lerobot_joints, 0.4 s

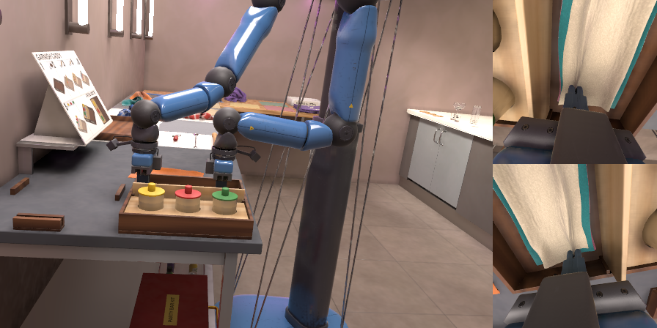R joints -26 34 49 1 -82 -128, 563 27 874, 0 1 -100, 44 90 1, 2. L joints -19 -8 105 0 -97 -6, 372 116 874, 1 0 -100, -43 -91 0, 2. Torso joints 796. Base. Camera 895 1104 1286, -50 -83 -26, -87 49 10
{"right_j1.pos": -26.4, "right_j2.pos": 33.5, "right_j3.pos": 48.6, "right_j4.pos": 0.8, "right_j5.pos": -82.0, "right_j6.pos": -127.8, "right_grip.pos": 2, "left_j1.pos": -18.7, "left_j2.pos": -7.6, "left_j3.pos": 104.6, "left_j4.pos": 0.1, "left_j5.pos": -96.7, "left_j6.pos": -6.5, "left_grip.pos": 2, "t1.pos": 795.5, "forward.pos": 0.0, "left.pos": 0.0, "turn_left.pos": 0.0}

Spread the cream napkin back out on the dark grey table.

{"right_j1.pos": -26.4, "right_j2.pos": 32.6, "right_j3.pos": 50.7, "right_j4.pos": 0.8, "right_j5.pos": -82.5, "right_j6.pos": -128.3, "right_grip.pos": 3, "left_j1.pos": -19.3, "left_j2.pos": -7.8, "left_j3.pos": 105.4, "left_j4.pos": -0.7, "left_j5.pos": -97.4, "left_j6.pos": -6.0, "left_grip.pos": 3, "t1.pos": 795.2, "forward.pos": -0.1, "left.pos": -0.1, "turn_left.pos": 0.0}
